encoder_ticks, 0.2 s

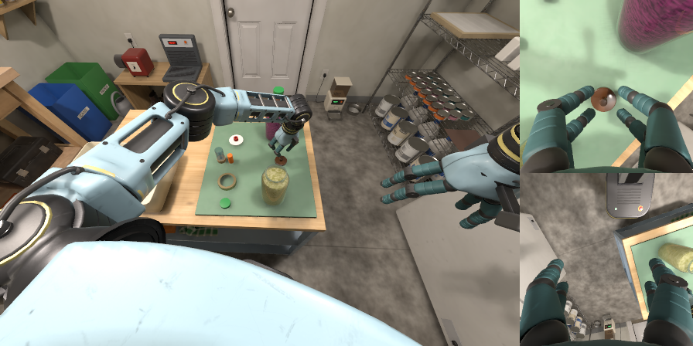R joints -12 132 29 130 -50 74 139, 348 -221 1129, 0 0 -100, 0 100 0, 112, tips 19 -66 131, 19 66 131, -19 66 131, -19 -66 131. L joints 85 11 -109 58 -96 73 16, 589 106 884, 12 16 -98, 82 -58 1, 31, tips 19 23 131, 19 -24 131, -19 -24 131, -19 23 131. Torso joints 744. Base. Head 21 57. Camera 119 23 1431, 50 19 -84, 35 -94 0
1916,3550,2381,3522,1483,2887,3630,112,19,-66,131,19,66,131,-19,66,131,-19,-66,131,3015,2173,807,2711,958,2876,2228,31,19,23,131,19,-24,131,-19,-24,131,-19,23,131,744,0,0,2048,2282,2701

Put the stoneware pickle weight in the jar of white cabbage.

1916,3550,2381,3522,1482,2888,3630,112,19,-66,131,19,66,131,-19,66,131,-19,-66,131,3017,2178,805,2714,959,2882,2230,31,19,24,130,19,-24,131,-19,-24,131,-19,24,130,744,0,0,2048,2282,2701
